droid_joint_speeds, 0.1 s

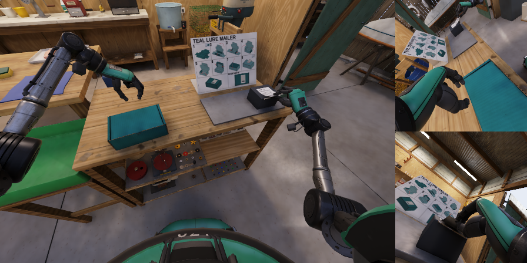R joints 24 21 23 66 115 -44 -99, 643 -427 112, 87 23 -44, 42 12 90, 0, tips 15 42 123, 23 52 125, 6 52 124, -10 42 57, -21 40 52. L joints 65 35 -34 63 81 -89 -56, 599 243 158, -1 0 -100, -34 94 0, 36, tips 15 -21 124, 24 -72 125, 6 -72 126, -10 -40 66, -22 -39 59. Torso joints 286. Base. Head -3 46. Camera 116 -5 496, 64 -4 -77, -6 -100 0

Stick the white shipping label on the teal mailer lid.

[0.13, 0.14, -0.20, 0.12, -0.11, 0.21, 0.33, 1.00, 0.000, 0.000, 0.000, 0.000, 0.000, 0.000, 0.000, 0.000, 0.000, 0.000, 0.000, 0.000, 0.000, 0.000, 0.000, -0.01, -0.01, -0.01, -0.01, -0.01, 0.01, -0.01, 0.63, 0.000, 0.000, 0.000, 0.000, 0.000, 0.000, 0.000, 0.000, 0.000, 0.000, 0.000, 0.000, 0.000, 0.000, 0.000, 0.005, 0.000, 0.000, 0.00, 0.00, 0.00]
